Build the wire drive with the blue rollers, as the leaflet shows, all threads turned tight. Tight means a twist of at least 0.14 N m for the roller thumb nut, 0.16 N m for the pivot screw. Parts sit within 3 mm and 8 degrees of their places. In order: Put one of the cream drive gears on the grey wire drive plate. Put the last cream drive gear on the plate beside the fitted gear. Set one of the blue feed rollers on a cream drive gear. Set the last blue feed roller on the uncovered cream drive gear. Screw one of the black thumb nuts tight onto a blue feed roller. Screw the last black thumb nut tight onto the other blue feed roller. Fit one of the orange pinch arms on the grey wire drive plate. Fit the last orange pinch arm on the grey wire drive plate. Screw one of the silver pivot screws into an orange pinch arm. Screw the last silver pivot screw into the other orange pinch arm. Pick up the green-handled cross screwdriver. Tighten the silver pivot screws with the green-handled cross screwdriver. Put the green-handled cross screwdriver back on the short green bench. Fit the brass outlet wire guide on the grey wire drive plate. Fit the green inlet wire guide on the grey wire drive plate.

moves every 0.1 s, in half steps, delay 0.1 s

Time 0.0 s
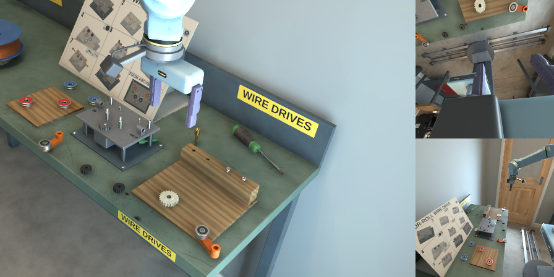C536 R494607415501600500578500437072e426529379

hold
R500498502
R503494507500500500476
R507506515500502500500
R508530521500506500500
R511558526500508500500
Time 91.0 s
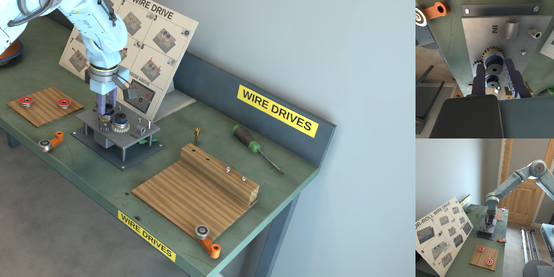C536 R459657479499600499546501589032e444558415

R505500503500480500468
R501500506
hold
hold
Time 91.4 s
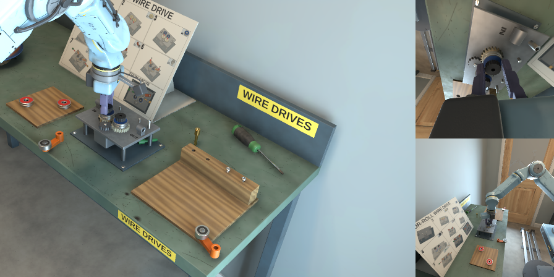C536 R461657479499600499516501599028e447559415

hold
R498502500500522500500
R494502501498552500500
R493502503498580500500
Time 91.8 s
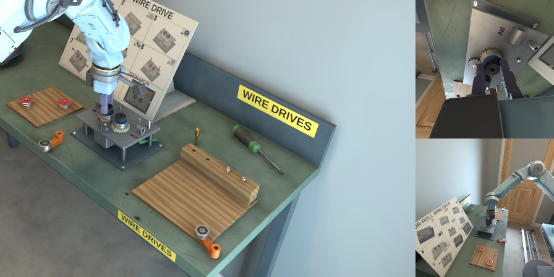C536 R460657479499600499522501597024e446559415

R491502504498600498500
R491502506496610499500
R493502507496612499500
R496502509496616501500
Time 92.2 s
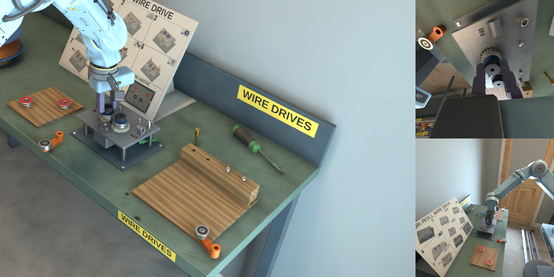C536 R459657481499600500580501561024e440557419

R498502509496618501500
R500504508496618499500
R501504508496618499500
R503504507496620501500
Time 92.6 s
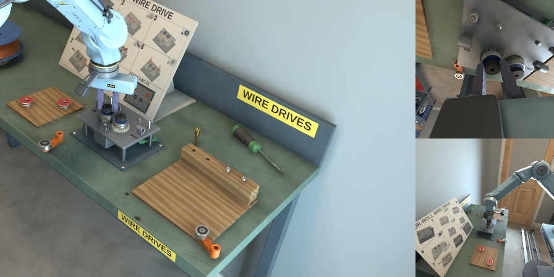C536 R459657483499600500598501478024e432557424

R505504505496622501500
R507504503496620499500
R508504500496620499500
R508504499496620501500
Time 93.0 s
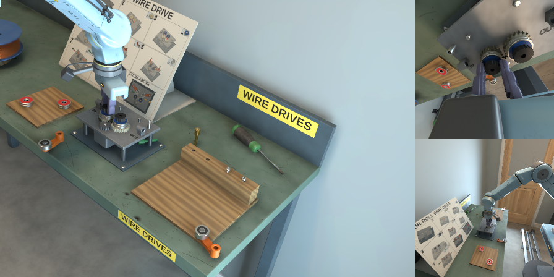C536 R461657485499600500544500410024e425559430

R507504497496618501500
R507504495496620499500
R507504493496620499500
R504504491496620501500
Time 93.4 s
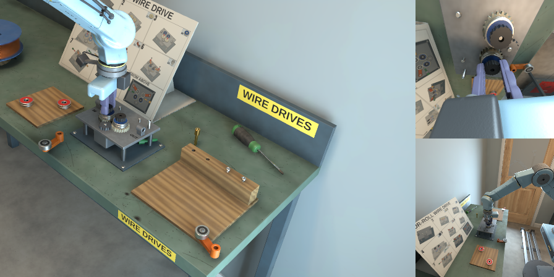C536 R463657485499600500458500409024e418561435

R504504489496620501500
R502504487496618499500
R500504488498620498500
R496504489498618498500
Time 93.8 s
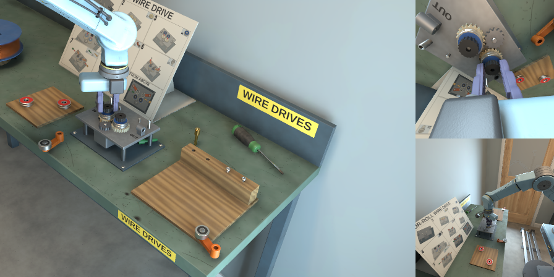C536 R464657483499600499403499476024e410564439

R496504489498620498500
R494504489498608498500
R495504493498590498500
R495504495498562498500
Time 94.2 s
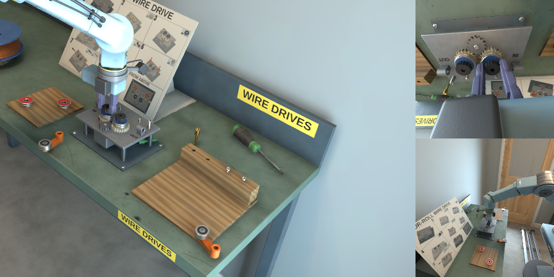C536 R464657481499600499413499550024e402569444

R498504498498528498500
R500504498
hold
hold
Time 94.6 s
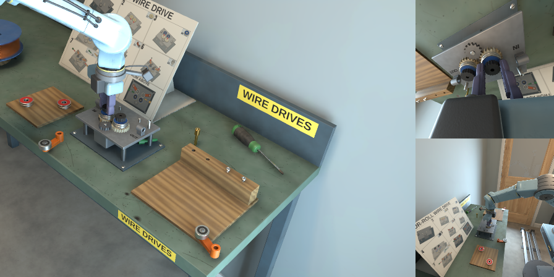C536 R463657480499600500437499578024e399571445

R502504500498500500510
R502504500498500500508
hold
hold
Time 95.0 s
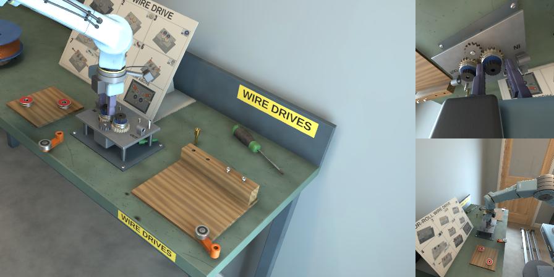C536 R463657480498600499438500578032e399571446

R502500500500484500500
R506500499502456500500
R509500502502428502500
R508500509502404502500
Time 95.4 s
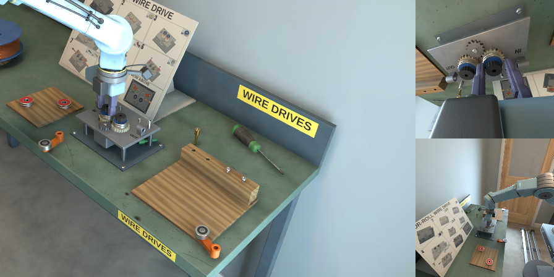C536 R464657480499600499422499563032e401570445

R507500515502390502500
R503500516502386502500
R499500516502386502500
R495500515502388502500
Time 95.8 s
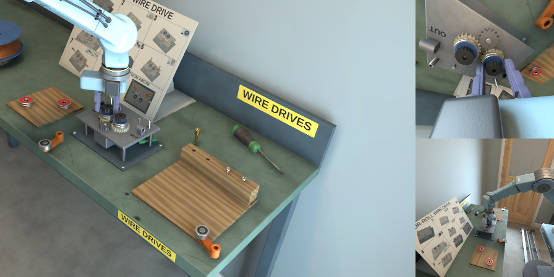C536 R465657482499600499400499496032e409566441

R492498514502386502500
R490500512500386502500
R487500508500386502500
R487500507502386502500
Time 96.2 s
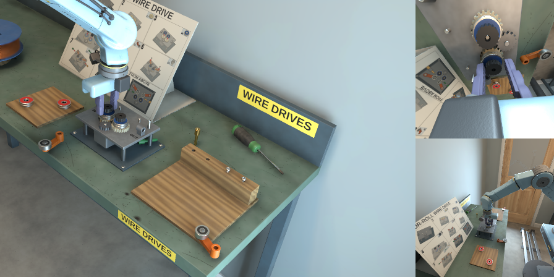C536 R464657485499600499437499422032e416563436

R486498503502388502500
R484498501502386502500
R483500497502386502500
R487500494502386502500
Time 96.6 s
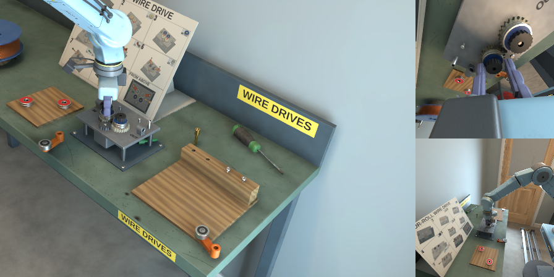C536 R460657486499600499528500404032e422560432

R488500490502386502500
R490500488502386502500
R492500487502386502500
R495500487502386502500
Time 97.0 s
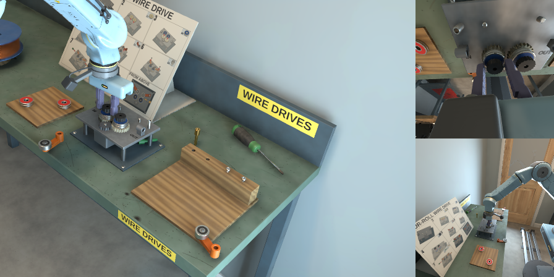C536 R458657484499600499591501458032e429558426

R499498486502386502500
R503498485502388502500
R505500485502388502500
R508500486502386502500
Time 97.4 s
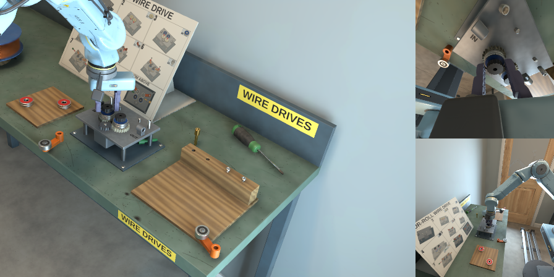C536 R458657481498600499591502541032e436557421

R508500490502396502500
R509500492502414502500
R507500497502442500500
R505500503500474500500
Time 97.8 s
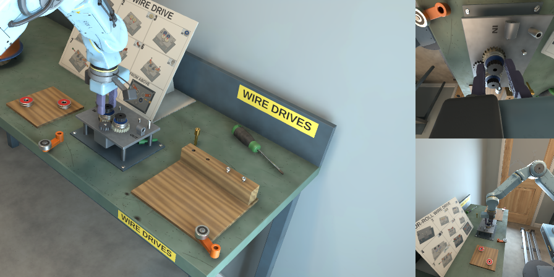C536 R459657479498600499547502588032e444558416

R501502506500494500468
hold
hold
hold
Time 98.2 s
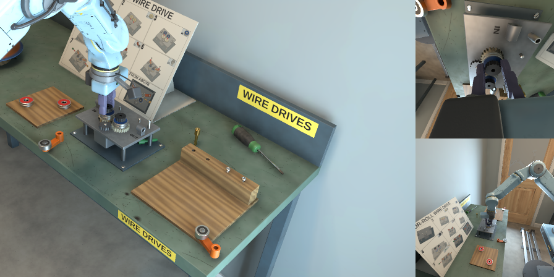C536 R460657479499600499536501593025e445559416

hold
hold
R498498498500516500500
R494500501498546500500
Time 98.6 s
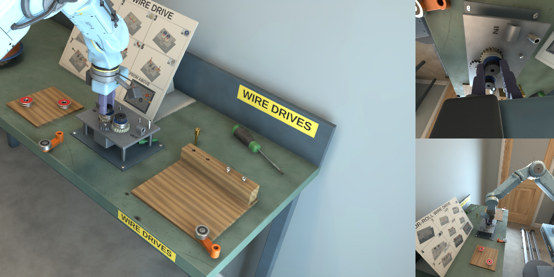C536 R460657479499600499537501593024e445559416

R493500503498574500500
R493500505498598498500
R493500507496612499500
R493500507496618499500
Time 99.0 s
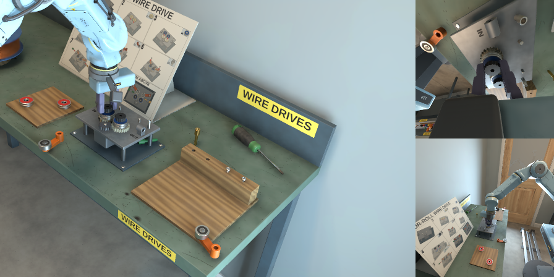C536 R459657481499600500576501565024e440557419

R496500509498622498500
R498500509496622499500
R501500508496622501500
R503502507496622499500
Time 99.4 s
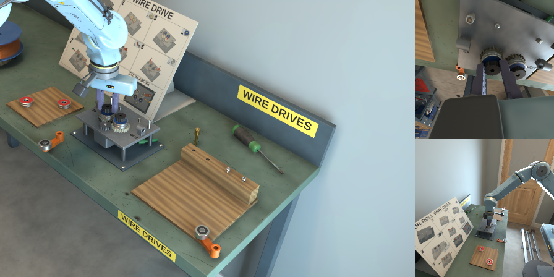C536 R459657484499600499596501472024e432557424

R505502505496622499500
R507502503496622499500
R508502500496624499500
R508502499496622499500
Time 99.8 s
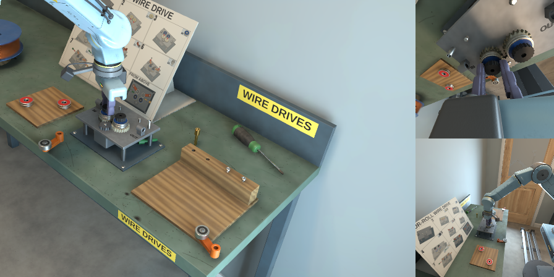C536 R461657485499600500538500408024e425559430

R507502497496620499500
R507502495496622499500
R507502493496622501500
R506502491498622500500
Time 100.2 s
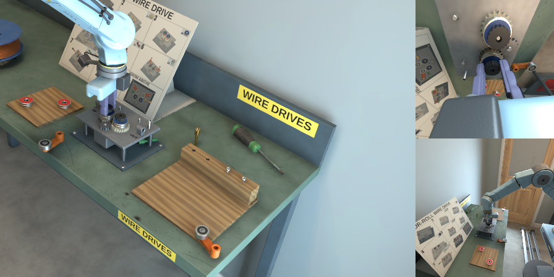C536 R463657485499600500462499407024e418561435

R504502489496622499500
R502502487496622499500
R499502486498622498500
R497502486498622500500
